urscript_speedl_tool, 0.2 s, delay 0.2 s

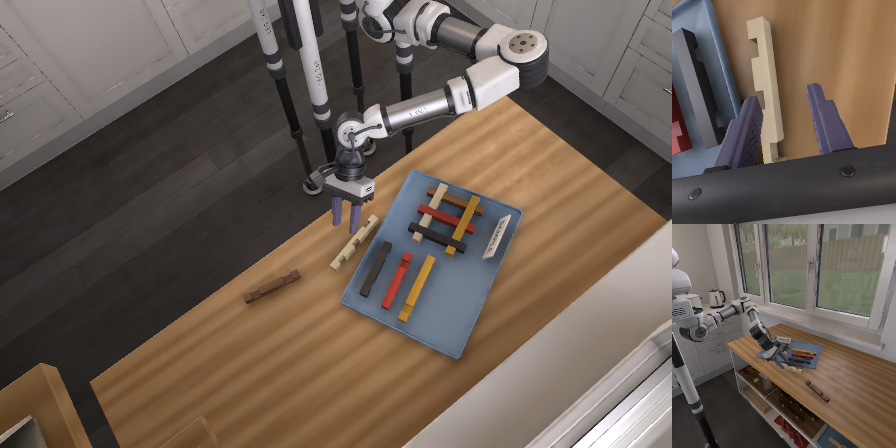R -114 1039 536, -16 82 -55, -80 22 56, 38. Base. Camera 1092, -11 88 46, 99 13 0

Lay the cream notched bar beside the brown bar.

speedl(in_tool([-0.031, -0.019, -0.016, -0.47, 0.35, -0.19]), a=5)
rq_move(167)
set_base([0.000, 0.000, 0.00])
